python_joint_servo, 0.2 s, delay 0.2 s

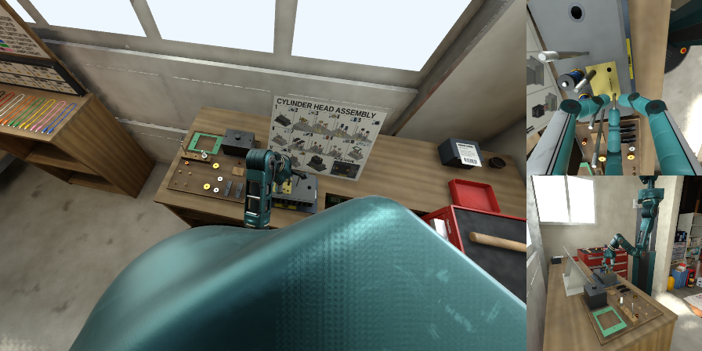R joints 44 8 118 -28 -96 -146, 305 -290 972, -2 0 -100, -2 100 0, 15, tips 0 -16 153, 14 8 153, -14 8 153. Torso joints 773. Base. Head -39 61. Camera 80 -41 1649, 37 -30 -88, -63 -77 0
arm.servo_j([0.766, 0.147, 2.062, -0.485, -1.668, -2.550])
arm.gripper.move(0.015)
arm.move_thumb(0.000, -0.016, 0.153)
arm.move_index(0.014, 0.008, 0.153)
arm.move_middle(-0.014, 0.008, 0.153)
torso.move(0.773)
base.move(0.000, 0.000, 0.000)
head.move(-0.687, 1.070)

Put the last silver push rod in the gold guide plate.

arm.servo_j([0.760, 0.229, 2.161, -0.489, -1.821, -2.649])
arm.gripper.move(0.016)
